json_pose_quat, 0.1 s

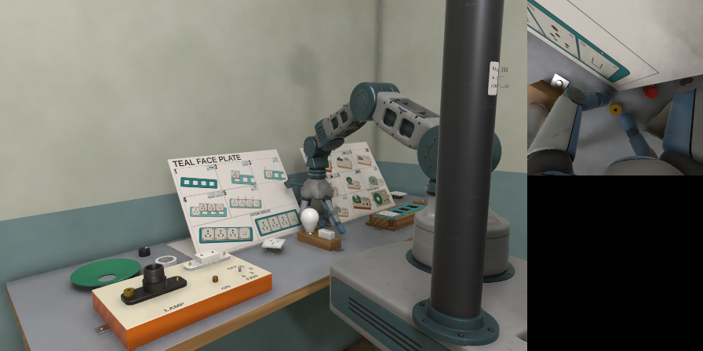R 671 -124 21, 2 1 -100, 11 -99 0, 30, tips 0 -25 158, 124 0 138, 0 24 158, -124 0 138. Base. Camera -325 525 374, 90 -41 -15, -42 -91 -2
{"arm": {"position": [0.671, -0.124, 0.021], "rotation": [0.003, -0.998, -0.054, -0.011], "gripper": 0.030, "thumb": [0.000, -0.025, 0.158], "index": [0.124, 0.000, 0.138], "middle": [0.000, 0.024, 0.158], "ring": [-0.124, 0.000, 0.138]}, "base": [0.000, 0.000, 0.000]}

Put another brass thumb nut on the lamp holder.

{"arm": {"position": [0.671, -0.124, 0.017], "rotation": [0.003, -0.998, -0.054, -0.013], "gripper": 0.031, "middle": [0.000, 0.025, 0.158]}}
